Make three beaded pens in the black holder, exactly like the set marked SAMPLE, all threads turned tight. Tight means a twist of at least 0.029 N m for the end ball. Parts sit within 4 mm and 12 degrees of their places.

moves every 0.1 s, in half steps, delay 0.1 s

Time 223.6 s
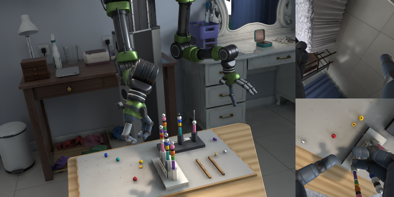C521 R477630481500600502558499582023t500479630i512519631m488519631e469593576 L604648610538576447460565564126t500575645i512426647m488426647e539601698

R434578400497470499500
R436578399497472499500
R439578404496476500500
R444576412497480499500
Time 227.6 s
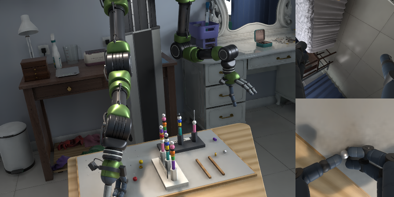C521 R460662454500600500536500593006t500486629i512513631m488506631e463578553 L604648610538576447460565564126t500575645i512426647m488426647e539601698

Rt500506498i500495498m500500498
hold
R501488502
R501470502
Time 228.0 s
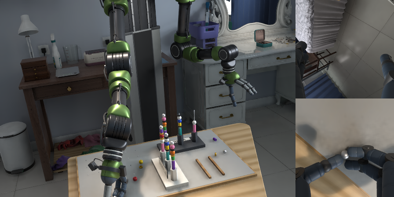C521 R460662454500600500536500593003t500489629i512513631m488506629e463578553 L604648610538576447460565564126t500575645i512426647m488426647e539601698

R504442507500498500500
R511412514500492500500i500495498
R525394534500488500500
R541388554500484500500
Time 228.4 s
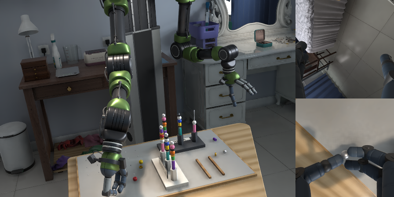C521 R461651455500600499533501594003t500489629i512513631m488506629e464582558 L604648610538576447460565564126t500575645i512426647m488426647e539601698

R559396577500482500500
R570408591500480500500
R579418602502478499500
R582424607502478499500
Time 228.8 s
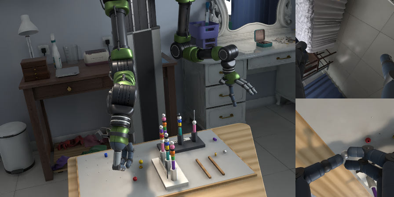C521 R471636467500600499524501597003t500489629i512513631m488506629e466591570 L604648610538576447460565564126t500575645i512426647m488426647e539601698

R585426608503476501500
R585428608503476501500
R585428608503476501500
R585430608502476499500
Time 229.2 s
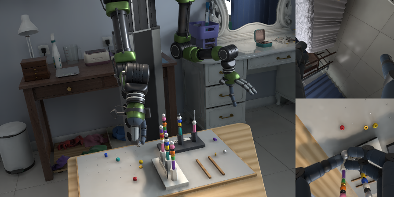C521 R484625483499600499511501599003t500489629i512513631m488506629e469596582 L604648610538576447460565564126t500575645i512426647m488426647e539601698

R586432610502476499500
R587438611502476499500
R588446613502476499500
R591456616502478499500
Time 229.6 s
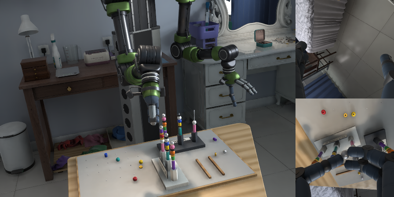C521 R497615499500600499499501600003t500489629i512513631m488506629e471599590 L604648610538576447460565564126t500575645i512426647m488426647e539601698

R593470617503478501500
R595484621503480501500
R591500616503480501500
R588520610502480499500
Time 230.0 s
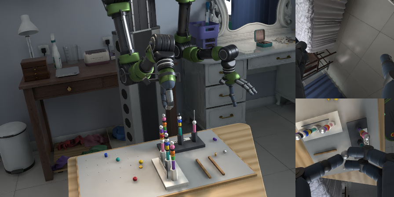C521 R512612517499600499487501599003t500489629i512513631m488506629e472601598 L604648610538576447460565564126t500575645i512426647m488426647e539601698

R570536591502482499500
R548550562502486499500t500502499i500494497
R523548535502490499500
hold
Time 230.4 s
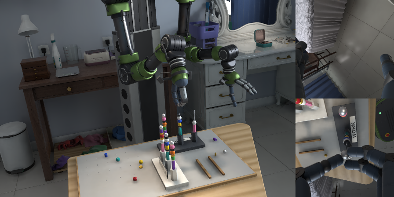C521 R521618528499600500479500598003t500489629i512512631m488506629e470602606 L604648610538576447460565564126t500575645i512426647m488426647e539601698

R501516506
hold
hold
hold
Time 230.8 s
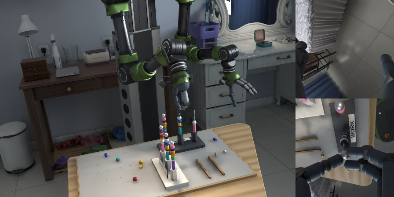C521 R522620529500600500478500598003t500489629i512512631m488506629e469602607 L604648610538576447460565564126t500575645i512426647m488426647e539601698

hold
hold
R498500501
R497500499
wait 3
R493506500
R487514498
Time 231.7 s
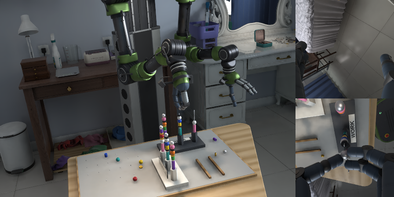C521 R521620529500600500478500598003t500489629i512512631m488506629e469602607 L604648610538576447460565564126t500575645i512426647m488426647e539601698

R487522498
R490524499
R496520500
R497512502
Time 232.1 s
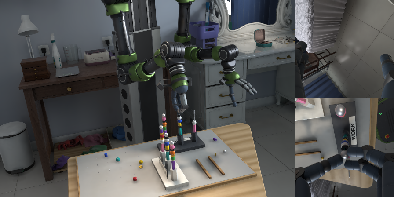C521 R520624528500600500478500598003t500489629i512512631m488506629e468603608 L604648610538576447460565564126t500575645i512426647m488426647e539601698

R499506503
R499502503500504500500
R498500501500526500500
R499500498500552500500
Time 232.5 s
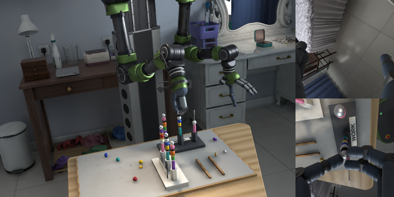C521 R520625528500600500479500598003t500489629i512512631m488506629e468603608 L604648610538576447460565564126t500575645i512426647m488426647e539601698

R498500497500578500500
R500500496500594500500
R498500497498604501500
R497498495498606501500
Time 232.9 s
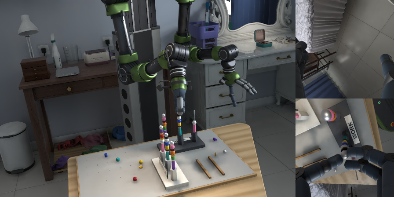C521 R520625528500600501518499598003t500489629i512512630m488506629e472602605 L604648610538576447460565564126t500575645i512426647m488426647e539601698

R495498496498602501500
R495498496498592501500
R496498498498566501500
hold
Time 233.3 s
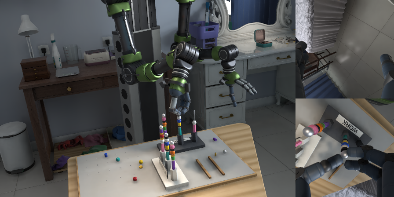C521 R519625527500600500565500576003t500489629i512512630m488506629e477600600 L604648610538576447460565564126t500575645i512426647m488426647e539601698

R498498501500516500500
hold
hold
hold
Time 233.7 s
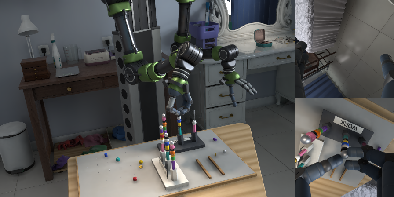C521 R519625527500600500573500568003t500489629i512512630m488506629e478600599 L604648610538576447460565564126t500575645i512426647m488426647e539601698

R500500500t500502499i500496498
Rt500501500i500499499
Rt500499500i500501500m500501500
Rt500498500i500502500m500502500
Rt500496500i500503500m500504500
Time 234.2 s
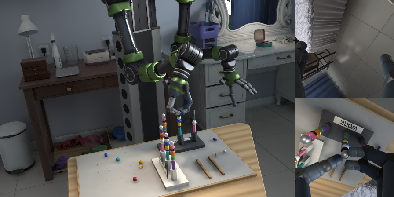C521 R519625527500600500573500568005t500488629i512513631m488507629e478600599 L604648610538576447460565564126t500575645i512426647m488426647e539601698

Rt500495500i500504500m500505500
Rt500493500i500508500m500510501
Ri500505500m500509501
Ri500502500m500507501
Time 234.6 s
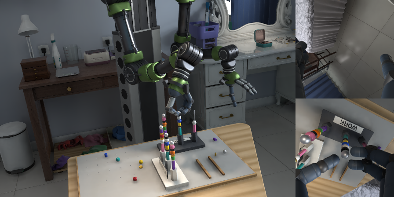C521 R519625527500600500573500568019t500481629i512520631m488515630e478600599 L604648610538576447460565564126t500575645i512426647m488426647e539601698

Rm500504501
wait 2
R498494501
R504478500500498500500
R514462496500494500500
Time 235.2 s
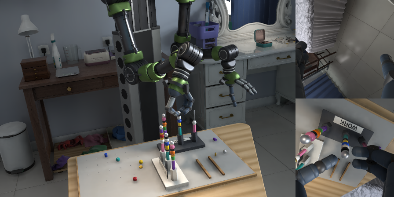C521 R519625527500600500573500568022t500480629i512519630m488519630e478600599 L604648610538576447460565564126t500575645i512426647m488426647e539601698

R542464485500480500500
R572482472500466500500
R593516461500456500500
R603546458500452500500
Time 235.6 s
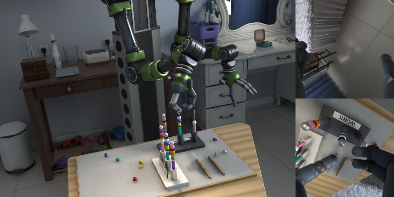C521 R524621525500600500568500574022t500480629i512519630m488519630e481598595 L604648610538576447460565564126t500575645i512426647m488426647e539601698

R600568457499452498500
R598582461499452498500
R591592462499452498500
R585600466499452498500
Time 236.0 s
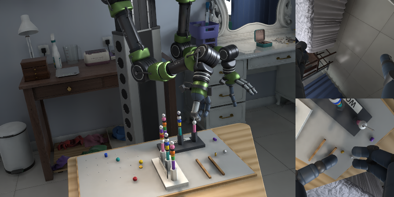C521 R539629518499600500547500588022t500480629i512519630m488519630e488596591 L604648610538576447460565564126t500575645i512426647m488426647e539601698

R570606473499454498500
R555606479498456497500
R534596487498466497500
R518576494498476497500
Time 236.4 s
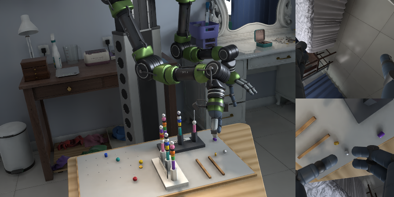C521 R552647512499600500521500598022t500480629i512519630m488519630e493593588 L604648610538576447460565564126t500575645i512426647m488426647e539601698

R504550500
R500526500499494498500
R498512501
hold
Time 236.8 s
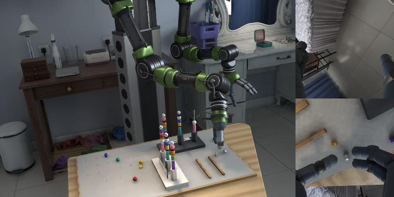C521 R554655512500600500514500599022t500480629i512519630m488519630e493593588 L604648610538576447460565564126t500575645i512426647m488426647e539601698

hold
hold
R497510502
R497520502
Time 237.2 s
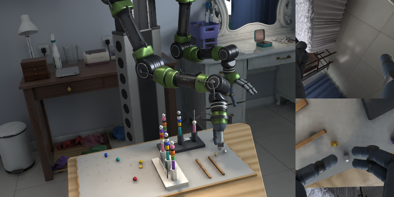C521 R554655512500600500514500599022t500480629i512519630m488519630e493593588 L604648610538576447460565564126t500575645i512426647m488426647e539601698

R497528502
R497526502
R494518501
R489510502
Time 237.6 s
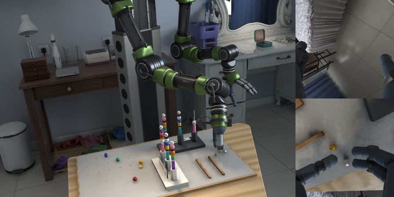C521 R553659512500600500514500599022t500480629i512519630m488519630e493593588 L604648610538576447460565564126t500575645i512426647m488426647e539601698

R486504504
R484500505
R484498505
R485496502
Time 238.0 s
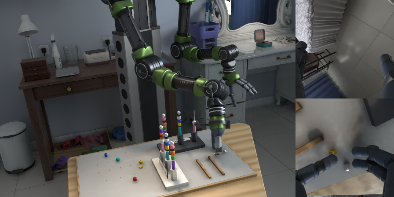C521 R552660512500600500514500599022t500480629i512519630m488519630e491594589 L604648610538576447460565564126t500575645i512426647m488426647e539601698

R486486496
R488474488
R488468479
R486472473
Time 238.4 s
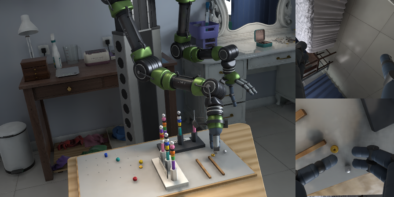C521 R550659512500600500514500599022t500480629i512519630m488519630e490594589 L604648610538576447460565564126t500575645i512426647m488426647e539601698

R490480478
hold
R497494495
hold
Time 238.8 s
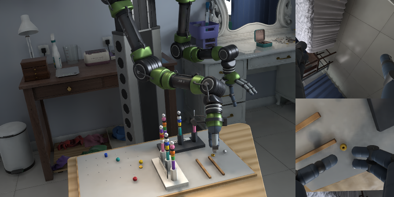C521 R548655508500600500514500599022t500480629i512519630m488519630e490594587 L604648610538576447460565564126t500575645i512426647m488426647e539601698

hold
hold
R498506501500490500500
R501514502500482500500
R499526503500480500500
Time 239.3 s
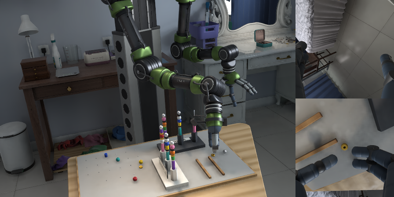C521 R548655508500600500512500599022t500480629i512519630m488519630e490594587 L604648610538576447460565564126t500575645i512426647m488426647e539601698

R499532503500484500500
R499532503
R498526501
hold
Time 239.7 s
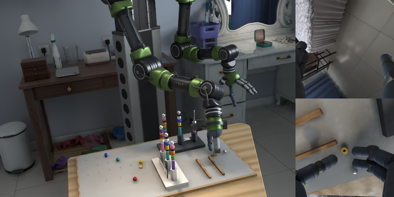C521 R548660508500600500503500600022t500480629i512519630m488519630e490594587 L604648610538576447460565564126t500575645i512426647m488426647e539601698

hold
R498502501
hold
hold
hold
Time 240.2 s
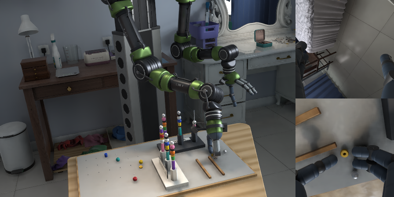C521 R548662508500600500503500600022t500480629i512519630m488519630e490594587 L604648610538576447460565564126t500575645i512426647m488426647e539601698

R499498503
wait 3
Rt500505500i500495500m500495500
hold
Rt500505500i500495500m500495500
Rt500505500i500495500m500495500
